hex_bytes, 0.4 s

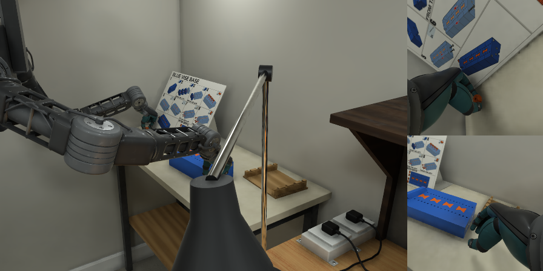R 25 535 1088, -24 93 29, 77 0 64, 20, tips 15 29 124, 23 64 125, 6 64 125, -10 40 66. L -276 579 1691, -31 91 27, -67 -1 -74, 7, tips 15 -32 124, 15 -63 126, 6 -44 67, -10 -41 58. Base. Camera 595, 0 34 94, 100 0 0

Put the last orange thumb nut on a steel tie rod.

8288118557EC7EE7F8CA88008008008008008008008008008008008009689176537A49DA7F9FFF8008008008008008008017F27E48007F27F2800800800
